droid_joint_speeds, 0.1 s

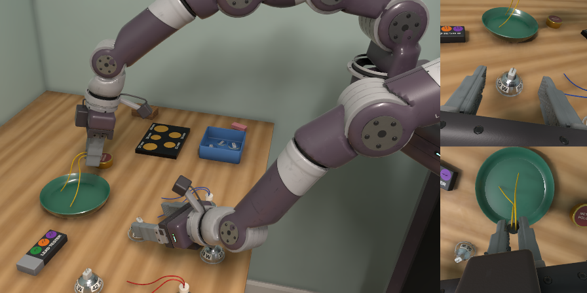R joints 22 67 15 46 4 39 -16, 615 -399 113, 22 -4 -97, -15 -99 0, 16. L joints -30 77 33 42 131 43 23, 544 -218 61, 39 -82 -42, -90 -43 -1, 70. Torso joints 804. Camera 767 422 654, -42 -74 -53, -89 45 6

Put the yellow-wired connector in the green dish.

[0.02, 0.53, -0.09, -0.35, 0.01, -0.14, 0.04, 1.00, 0.16, -0.99, 0.54, 0.73, 0.01, 0.24, -0.23, 0.25, 0.001]
